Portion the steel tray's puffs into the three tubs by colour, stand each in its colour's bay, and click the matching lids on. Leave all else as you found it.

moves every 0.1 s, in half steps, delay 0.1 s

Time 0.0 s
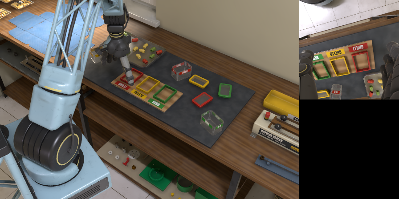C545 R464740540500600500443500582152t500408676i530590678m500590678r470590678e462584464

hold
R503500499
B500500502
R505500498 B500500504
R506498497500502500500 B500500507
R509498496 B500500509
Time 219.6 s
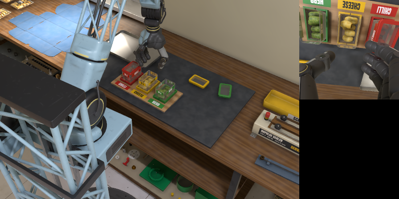C545 R500747562500600500416500555063t500456676i530542678m500542678r470542678e482584496

R616500473500488500500
R616500473500488500500
R618500474501488498500e555518477
R619500473501488498500e554520479
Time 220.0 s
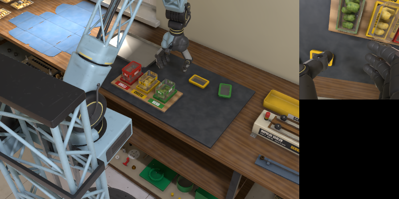C545 R528747556499600500412499547073t500451676i530547678m500547678r470547678e496587491

R617500472501486498500
R619500473500486500500
R618502474500488500500
R617502476501488498500
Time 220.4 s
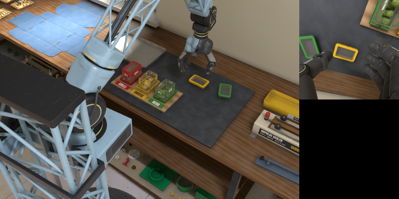C545 R553747550499600500407499538073t500450676i530547678m500547678r470547678e508592486

R616500473501488498500
R612506473501490498500
R601522477501490498500
R575540483500490500500
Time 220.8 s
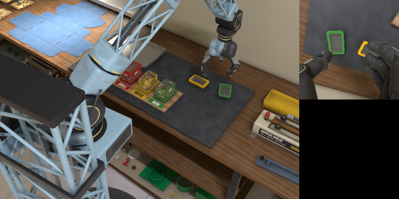C545 R577748545499600500405499530073t500450676i530547678m500547678r470547678e521599480

R544552490498490499500
R520552497499492497500
R504540500
R500522500501498498500
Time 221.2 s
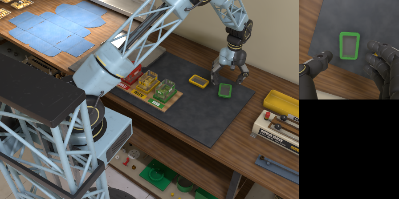C545 R586758543499600500403499524073t500450676i530547678m500547678r470547678e530609480

R498508499
hold
hold
hold
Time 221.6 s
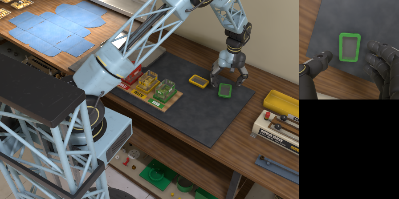C545 R586760543500600500403500523073t500450676i530547678m500547678r470547678e531610481

R500516500
R499532502
R499548502
R499548502
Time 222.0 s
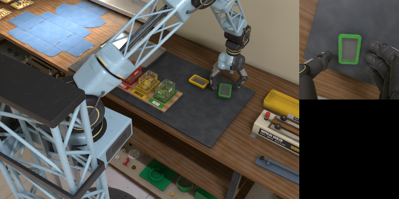C545 R585764543500600500403500523073t500450676i530547678m500547678r470547678e532612482

R498538499
R500522500
R501508498
hold
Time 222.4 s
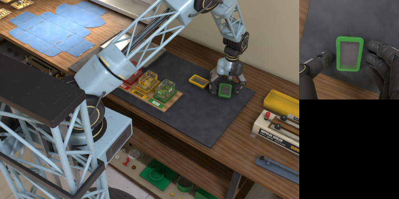C545 R585771544500600500403500523073t500450676i530547678m500547678r470547678e534617484

hold
R500500500
Rt500502500i500498500m500498500r500498500
Rt500505500i500495500m500495500r500495500
hold
Rt500505500i500495500m500495500r500495500
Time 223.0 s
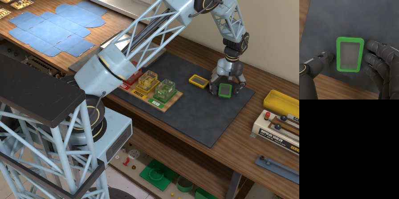C545 R585771543500600500403500523071t500452676i530546678m500546678r470546678e535617484

Rt500505500i500495500m500495500r500495500
Rt500505500i500495500m500495500r500495500
Rt500506500i500495500m500495500r500495500
Rt500506500i500495500m500495500r500495500
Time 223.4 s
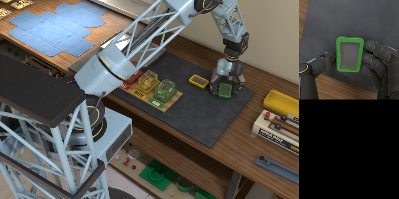C545 R585771543500600500403500523058t500458676i530539678m500539678r470539678e535617484

Rt500501500i500494500m500494500r500494500
Rt500503499i500499499m500499499r500499499
Rt500506498i500498499m500498499r500498499
Rt500510498i500498499m500498499r500498499
R500498500t500510498i500497499m500497499r500496499
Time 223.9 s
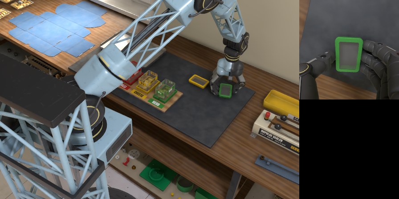C545 R585771543500600500403500523055t500459676i530537678m500537678r470537678e535617484

R500490500i500496499m500496499
R500480500
R500464500
R499446502500502500500
